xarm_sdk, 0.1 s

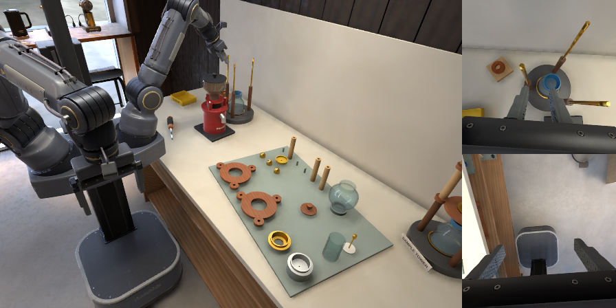R 511 -57 318, 0 0 -100, 0 -100 0, 110. L -142 717 317, 2 53 -85, 100 -5 0, 32. Base. Camera 1010 -125 781, -63 50 -60, 60 80 4
right.set_servo_cartesian([510.5, -57.2, 317.9, 179.9, 0.1, 0.0])
right.set_gripper_position(850)
left.set_servo_cartesian([-142.1, 717.5, 317.5, -179.9, -32.2, 87.1])
left.set_gripper_position(247)
base.move(0.0, 0.0, 0.0)

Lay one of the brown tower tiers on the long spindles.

left.set_servo_cartesian([-104.5, 698.8, 353.3, -180.1, -28.4, 92.6])
base.move(-0.1, 0.0, 0.0)
